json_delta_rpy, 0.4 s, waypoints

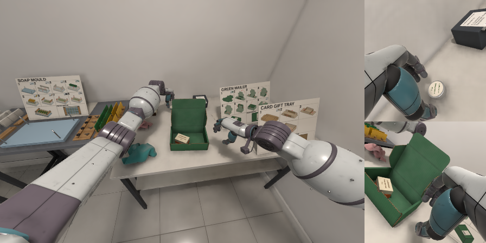R 651 -169 946, 29 17 -94, 80 49 34, 50, tips 21 22 153, 30 93 154, 6 93 154. L 1066 167 866, 12 -4 -99, -97 21 -12, 68, tips 22 -14 153, 30 -102 154, 6 -102 155. Base. Head 4 42. Camera 208 5 1431, 74 5 -67, 7 -100 0

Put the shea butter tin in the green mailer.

{"right": {"position": {"x": -0.5, "y": 0.2, "z": -0.5}, "rotation": {"roll": 0.1, "pitch": 0.0, "yaw": 0.1}, "thumb": {"thumb_x": 0.1, "thumb_y": -0.8, "thumb_z": 0.4}, "index": {"index_x": 0.2, "index_y": 0.3, "index_z": 0.2}, "middle": {"middle_x": 0.0, "middle_y": 0.7, "middle_z": 0.7}}, "left": {"position": {"x": 27.0, "y": -17.8, "z": -6.2}, "rotation": {"roll": 0.5, "pitch": -1.0, "yaw": 0.5}, "thumb": {"thumb_x": 0.1, "thumb_y": -0.3, "thumb_z": 0.0}, "index": {"index_x": 0.0, "index_y": 0.3, "index_z": 0.0}, "middle": {"middle_x": 0.0, "middle_y": 0.3, "middle_z": 0.0}}, "base": {"forward": -0.1, "left": 0.1, "turn_left": 0.0}}
